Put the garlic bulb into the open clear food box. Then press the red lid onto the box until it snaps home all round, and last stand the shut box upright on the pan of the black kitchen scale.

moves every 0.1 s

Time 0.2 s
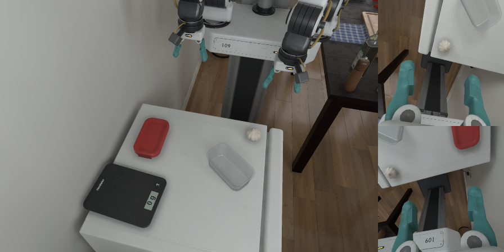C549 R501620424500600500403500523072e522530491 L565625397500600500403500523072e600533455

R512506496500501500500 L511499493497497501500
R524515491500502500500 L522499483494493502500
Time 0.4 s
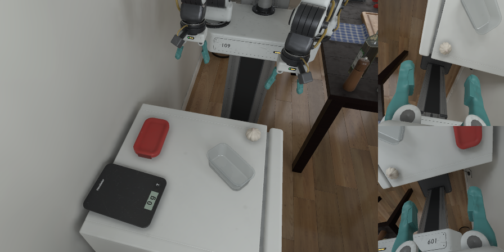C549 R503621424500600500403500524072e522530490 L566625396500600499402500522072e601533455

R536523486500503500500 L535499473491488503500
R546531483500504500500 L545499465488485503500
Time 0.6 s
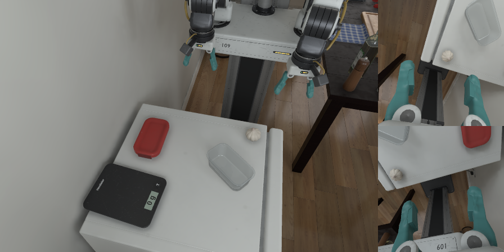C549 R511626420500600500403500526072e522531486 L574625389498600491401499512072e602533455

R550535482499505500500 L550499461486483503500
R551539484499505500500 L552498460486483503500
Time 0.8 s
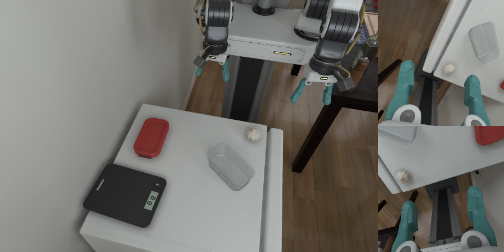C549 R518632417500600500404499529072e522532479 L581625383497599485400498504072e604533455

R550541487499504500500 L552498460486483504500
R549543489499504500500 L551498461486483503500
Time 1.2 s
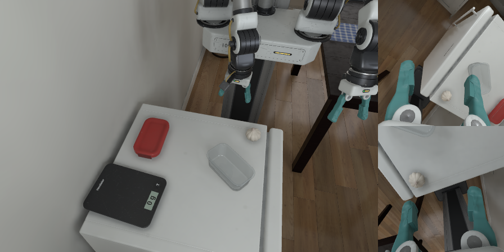C549 R539651412499600500406499535072e525538463 L603625366498594465402490480072e606534451

R545548496499503499500 L529498479491490502500
R543548498499503500500 L516498488494495501500
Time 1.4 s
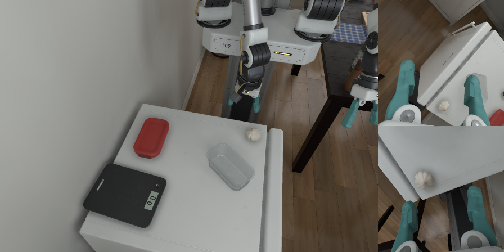C549 R548660411499600500407499537072e530543455 L608625362499592460404488475072e607535449

R540547499499503500500 L507498495497498500500
R533539500
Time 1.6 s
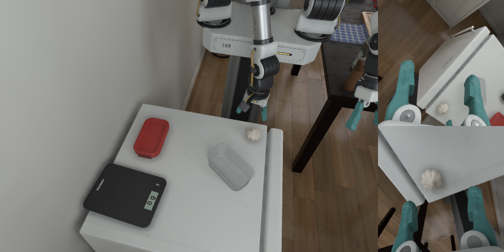C549 R556670410499600501408499539072e536549448 L609625361499591459404488474072e607535449

R523528500499502499500
R514515500
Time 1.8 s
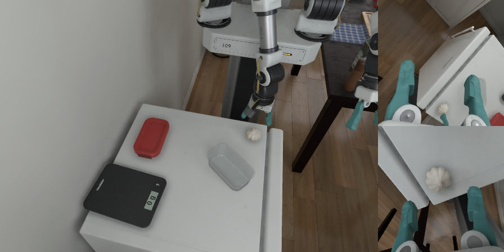C549 R560675410499600500408499540072e540554445 L609625361500591459404488474072e607535449

hold
R501501501
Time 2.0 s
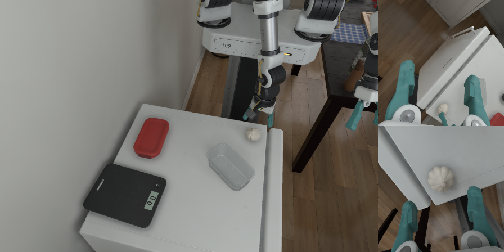C549 R561675410500600500408500540072e542555444 L609625361500591459404488474072e607535449

hold
hold
R499499501
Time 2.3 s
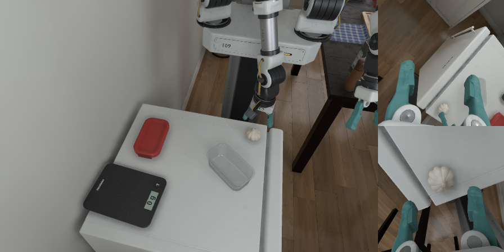C549 R561676410500600500408500540072e542555444 L609625361500591459404488474072e607535449

hold
R498498501 L498498502
R498498502
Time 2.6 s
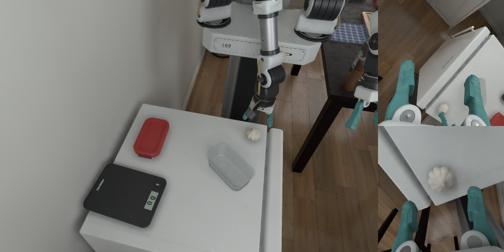C549 R560675410500600500408500540072e542555444 L609625361500591459404488474072e607535449

hold
hold
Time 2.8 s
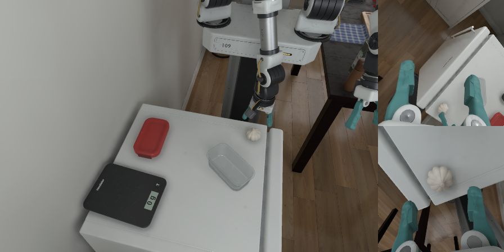C549 R560675410500600500408500540072e541555444 L609625361500591459404488474072e607535449

hold
R500505501
R500512501
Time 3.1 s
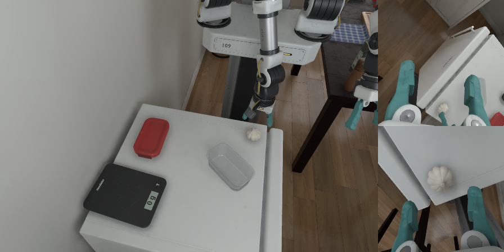C549 R560676410500600500408500540072e542555444 L609625361500591459404488474072e607535449

R500524501
R499533501
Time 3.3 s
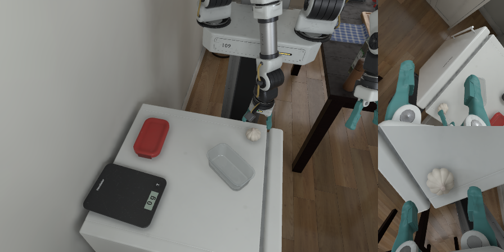C549 R560680410500600500408500540072e543558442 L609625361500591459404488474072e607535449

R499536501
R500533501
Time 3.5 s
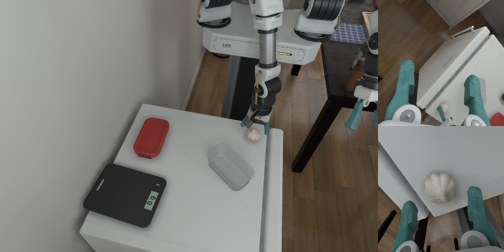C549 R560687410500600500408500540072e544564439 L609625361500591459404488474072e607535449

R500523501500500500500
R499512501
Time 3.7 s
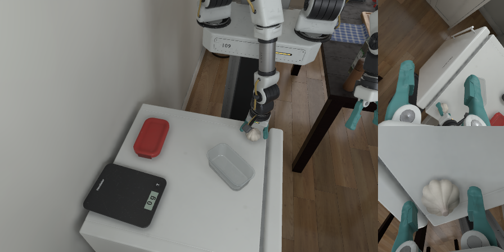C549 R561693410500600500408500540072e546569437 L609625361500591459404488474072e607535449

R499503501
hold
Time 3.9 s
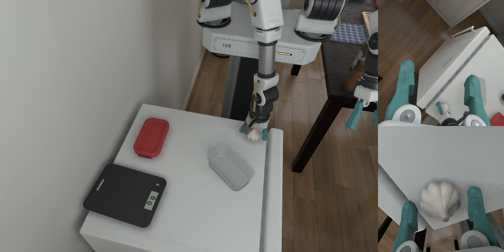C549 R560694410500600500408500540072e546570436 L609625361500591459404488474072e607535449

hold
R499499501500500500479
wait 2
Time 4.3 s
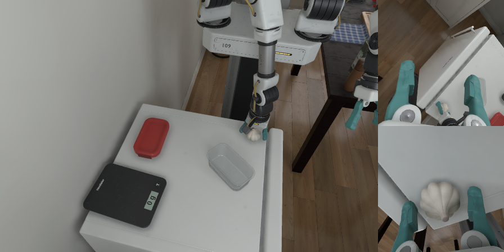C549 R560694410500600500408500540072e546569436 L609625361500591459404488474072e607535449

L499499502
hold
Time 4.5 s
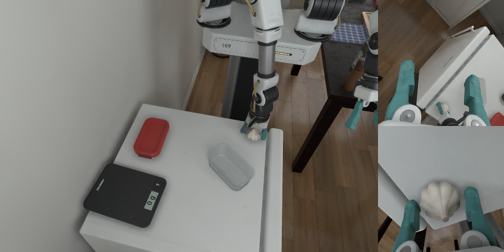C549 R560694410500600500408500540054e546569436 L609625361500591459404488474072e607535449

hold
R500499501500500500495
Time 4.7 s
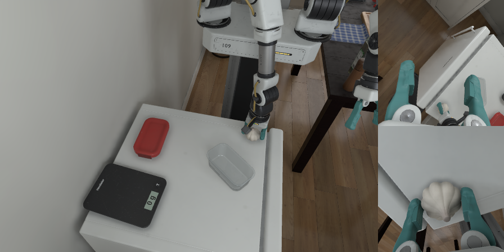C549 R560694410500600500408499540053e546569436 L609625361500591459404488474072e607535449

hold
hold
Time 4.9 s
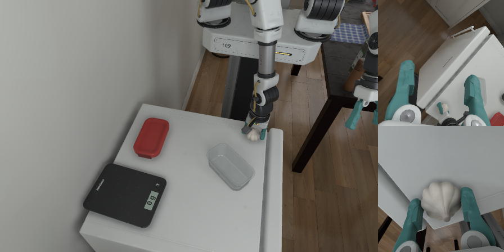C549 R560694410500600501408499540053e546569436 L609625361500591459404488474072e607535449

hold
R499492501
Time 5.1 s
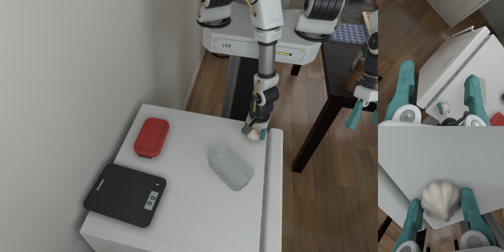C549 R560694410500600501408499540053e546569436 L609625361500591459404488474072e607535449

R497483498499501500500
R491471489499504500500
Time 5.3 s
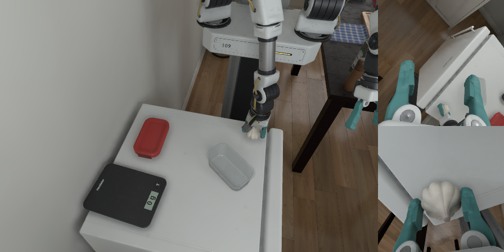C549 R560690409500600500409500541053e545567437 L609625361500591459404488474072e607535449

R484464477500509500500
R474466463501514500500
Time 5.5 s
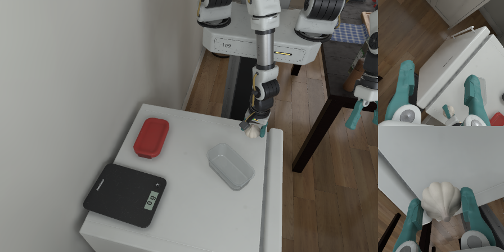C549 R556683404500600500412500547053e542563439 L609625361500591459404488474072e607535449

R467473452500518500500
R463478447500519500500
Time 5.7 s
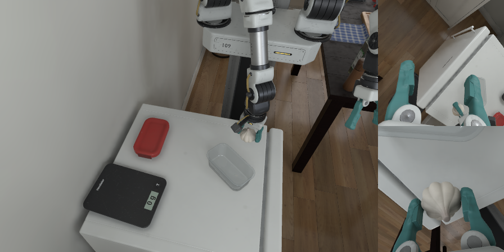C549 R551679397500600500416499555053e537562438 L609625361500591459404488474072e607535449

R462479446500520500500
R463480448500519500500
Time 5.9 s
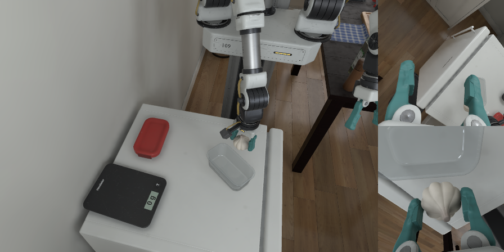C549 R544675386500600501424499566053e533563436 L608625361500591459404488474072e607535449

R467483453499518500500
R477494466499513500500
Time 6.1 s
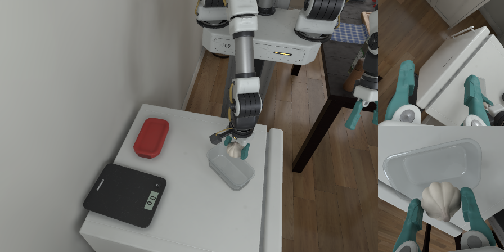C549 R536671374500600501435499576053e530566434 L608625361500591459404488474072e607535449

R487505482499507500500
R495508495
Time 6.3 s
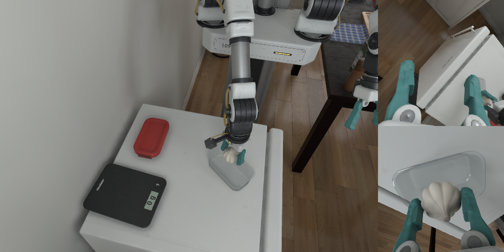C549 R534673371500600501438499578053e529570432 L608625361500591459404488474072e607535449

R499503500
hold
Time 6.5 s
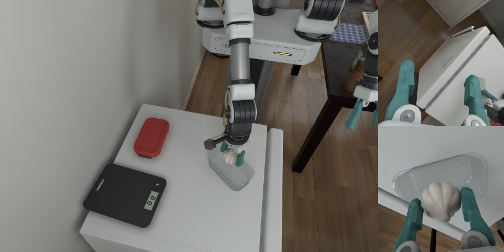C549 R534673371500600500438500578053e528571432 L608625361500591459404488474072e607535449

hold
hold
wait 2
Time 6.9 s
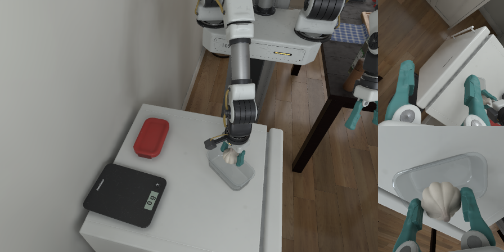C549 R534673371500600500438500578053e529571432 L608625361500591459404488474072e607535449

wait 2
R500506501
R500513501
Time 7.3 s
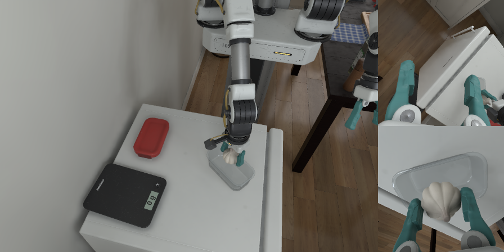C549 R534674371500600500438500578053e529571431 L608625361500591459404488474072e607535449

R500525501
R500534501499501500500
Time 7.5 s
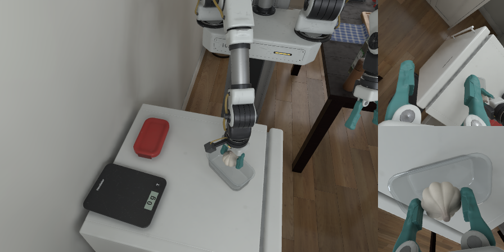C549 R534679371500600501438499578053e529574430 L608625361500591459404488474072e607535449

R500538501
R500534501
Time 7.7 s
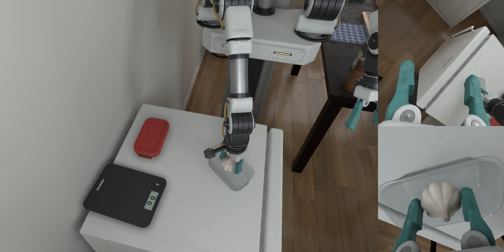C549 R534686371500600500438500579053e529580428 L608625361500591459404488474072e607535449

R500523502
R500512502499500500513
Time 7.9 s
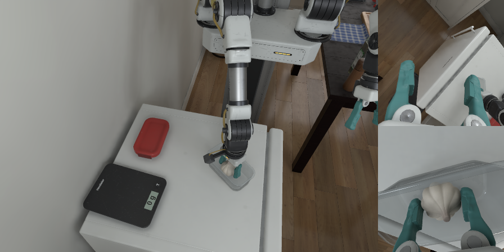C549 R534692372500600500439500579053e529584427 L608625361500591459404488474072e607535449

R500504501
R499501501
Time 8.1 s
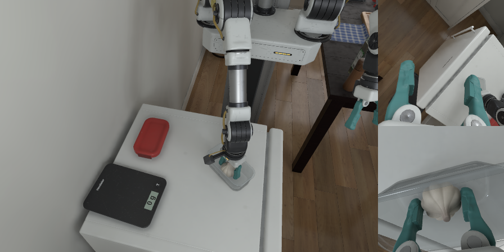C549 R534693371500600500439500579053e530585427 L608625361500591459404488474072e607535449

hold
hold
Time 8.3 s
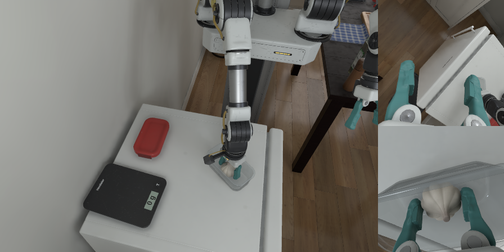C549 R534693372500600499439500579061e529585427 L609625361500591459404488474072e607535449

hold
hold
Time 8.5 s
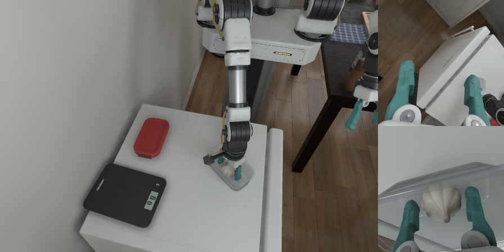C549 R534693371500600500439500579066e529585427 L608625361500591459404488474072e607535449

hold
R500492501
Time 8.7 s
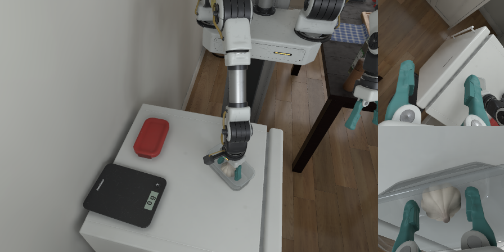C549 R534693371500600499439500579066e529585427 L608625361500591459404488474072e607535449

R500483501
R500469501
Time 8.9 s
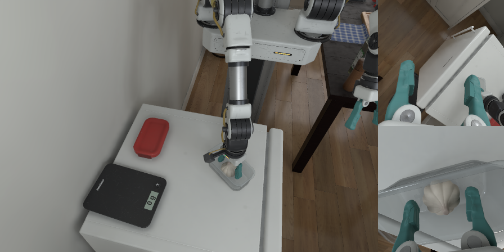C549 R534691371500600499439500579066e529583427 L608625361500591459404488474072e607535449

R498460502500500500464
R490454506498503500500
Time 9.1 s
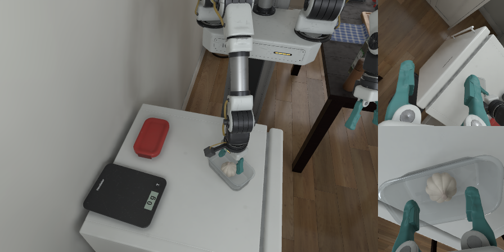C549 R534681372500600499439501579066e529577429 L608625361500591459404488474072e607535449

R479457512496507500500
R463472520493512501500
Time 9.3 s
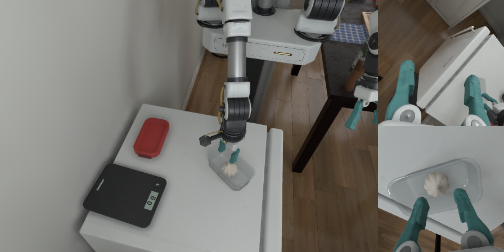C549 R529673374499600495443504582031e528568432 L609625361500591459404488474072e607535449

R451488527490516502500
R443500531488519502500
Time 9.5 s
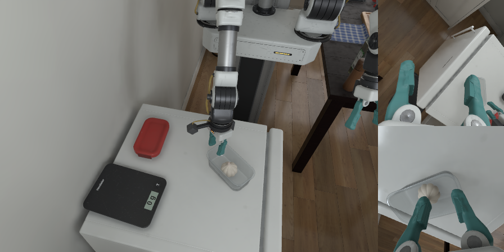C549 R519672380497599488453509588030e525562436 L609625361500591459404488474072e607535449

R441503533487520502500
R443505535487520503500
